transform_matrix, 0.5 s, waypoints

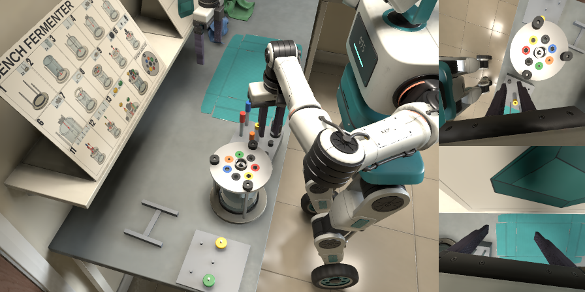R 550 -240 232, 0 0 -100, -39 -92 0, 128. L 372 112 213, 1 1 -100, 98 17 1, 30. Base. Camera 501 791 973, 1 -63 -77, -100 -2 0
right matrix: 0.921 -0.390 0.002 0.550 -0.390 -0.921 0.003 -0.240 0.001 -0.003 -1.000 0.232; gripper: 0.128
left matrix: -0.173 0.985 0.006 0.372 0.985 0.173 0.007 0.112 0.006 0.007 -1.000 0.213; gripper: 0.030
base: 0.000 0.000 0.000

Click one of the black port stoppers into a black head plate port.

right matrix: 0.922 -0.386 0.005 0.549 -0.386 -0.922 -0.001 -0.240 0.005 -0.001 -1.000 0.232
left matrix: -0.145 0.989 -0.001 0.365 0.989 0.145 -0.001 0.082 -0.001 -0.001 -1.000 0.115
